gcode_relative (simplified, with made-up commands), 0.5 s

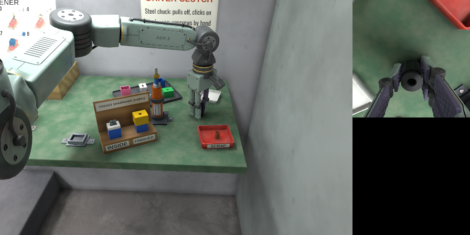R 824 -54 781, -1 0 -100, -97 25 0, 29. Base. Camera 131 -399 1290, 69 44 -58, 54 -84 1

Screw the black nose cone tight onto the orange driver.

G91 G1 X0.0 Y-0.1 Z9.7 A0.0 B0.0 C0.0 S18.4
